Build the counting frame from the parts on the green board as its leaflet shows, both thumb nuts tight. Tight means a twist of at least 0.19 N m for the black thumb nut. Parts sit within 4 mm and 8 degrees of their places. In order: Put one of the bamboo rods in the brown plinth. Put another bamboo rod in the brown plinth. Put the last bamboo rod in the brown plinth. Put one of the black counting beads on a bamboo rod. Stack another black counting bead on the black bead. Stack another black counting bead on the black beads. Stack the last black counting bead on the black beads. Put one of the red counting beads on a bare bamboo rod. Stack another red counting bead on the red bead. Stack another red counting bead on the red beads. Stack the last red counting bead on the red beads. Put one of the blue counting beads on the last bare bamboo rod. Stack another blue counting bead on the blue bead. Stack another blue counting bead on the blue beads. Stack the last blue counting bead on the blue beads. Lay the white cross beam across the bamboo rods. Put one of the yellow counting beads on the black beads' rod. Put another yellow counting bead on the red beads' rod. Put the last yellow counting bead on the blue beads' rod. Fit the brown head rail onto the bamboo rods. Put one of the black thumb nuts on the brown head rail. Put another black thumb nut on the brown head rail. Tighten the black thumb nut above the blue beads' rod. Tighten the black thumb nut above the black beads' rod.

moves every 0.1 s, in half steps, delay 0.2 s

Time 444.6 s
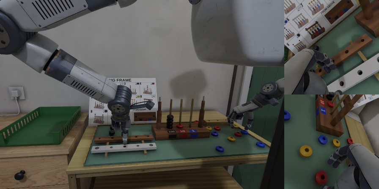C515 R628591431500600500407500538045t515517625i524577626m506577625r490540566l479539559e692491377 L484585393500600500513500401046t515484624i524423625m507423625r490460566l478461560e427488337

R500532500t500505500i500495500m501496500r500500501
R500514500t500503500i500496500m500496500r500500501
Rt500504500i500495500m500496500
Rt500504500i500495500m500496500
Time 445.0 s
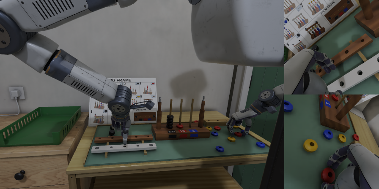C515 R628598431500600500407500538034t515523624i524571625m507573625r490540566l479539559e690495378 L484585393500600500513500401046t515484624i524423625m507423625r490460566l478461560e427488337

Rt500504500i500495500m500496500
Rt500499500i500497500m500495500
Rt500503500i500499500m500499500r500500499
Rt501509498i499497499m500498499r500500498l500500499
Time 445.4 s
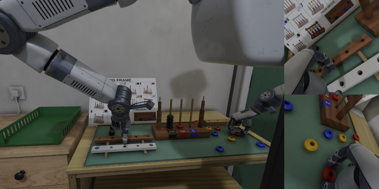C515 R628598431500600500407500538028t515524625i524567626m506568625r490540566l479539559e690495378 L484585393500600500513500401046t515484624i524423625m507423625r490460566l478461560e427488337

Rt501516496i499495498m500497498r500500497l500500497
R497484499t501515496i499493498m500494498r500500497
R493454499i499492498m499493498r500500497l501500497
R479426497500502500500r500500497
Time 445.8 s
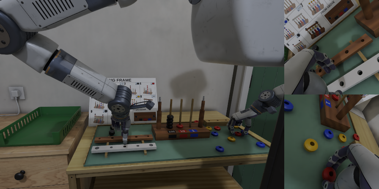C515 R628597431500600500407500538026t515527624i524567625m507569625r490540564l479539557e690495377 L484585393500600500513500401046t515484624i524423625m507423625r490460566l478461560e427488337

R454410491500504500500r500500497l501501498
R430410487498506501500m500493498r500500497l500500498
R413416486498506501500
R406424485500506500500r500501497l500500498
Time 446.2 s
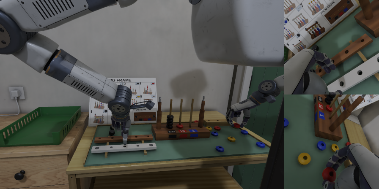C515 R619581429500600500408500540025t515527624i524566625m506569625r490540560l479540554e694487378 L484585393500600500513500401046t515484624i524423625m507423625r490460566l478461560e427488337

R404426484500506500500
R404426484500508500500
R404428484500508500500r500501499l500501499
R400428486500508500500
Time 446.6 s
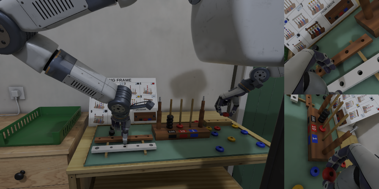C515 R603567427500600500410500543025t515527624i523566625m506569625r490541558l479540552e692488380 L484585393500600500513500401046t515484624i524423625m507423625r490460566l478461560e427488337

R399430489498506501500e451534555
R395438495498506501500r499501499l500501499e436538564
R392448506500508500500e418542573
R386462517500508500500
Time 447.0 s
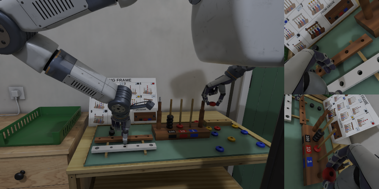C515 R581552424500600500412500548025t515527624i523566625m506569625r490542557l478541551e682496391 L484585393500600500513500401046t515484624i524423625m507423625r490460566l478461560e427488337

R385476529500508500500
R395490535500506500500
R413500536500504500500
R442504528
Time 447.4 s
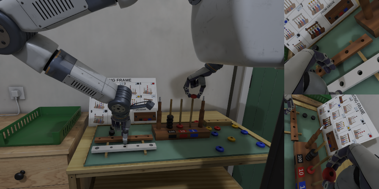C515 R560546428500600499415500552025t515527624i523566625m506569625r490542556l478542551e666503402 L484585393500600500513500401046t515484624i524423625m507423625r490460566l478461560e427488337

R473502513503502501500
hold
R501500497
hold
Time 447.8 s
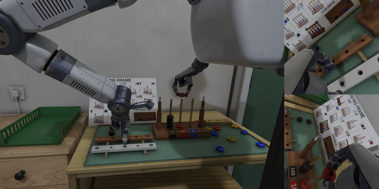C515 R550547433501600500416500554025t515527624i523565625m506569625r490542556l478542551e653506409 L484585393500600500513500401046t515484624i524423625m507423625r490460566l478461560e427488337

hold
R499508498t500513497i500495499m500492497r500501500
R501514497
R501520497
